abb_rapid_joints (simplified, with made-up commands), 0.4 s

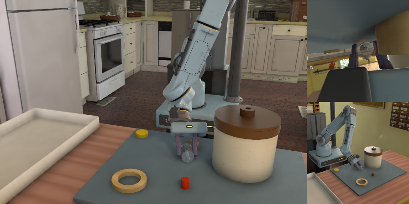R joints -33 41 -32 137 -16 -54 -135, 537 86 831, 68 23 -70, -31 95 1, 34. Torso joints 467. Camera 1270 251 1249, -89 -30 -34, -32 95 0
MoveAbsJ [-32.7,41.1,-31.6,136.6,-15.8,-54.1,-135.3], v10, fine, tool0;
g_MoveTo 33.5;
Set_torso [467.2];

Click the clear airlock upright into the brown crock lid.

MoveAbsJ [-33.0,39.8,-31.6,136.3,-17.5,-51.1,-134.4], v20, fine, tool0;
g_MoveTo 0.0;
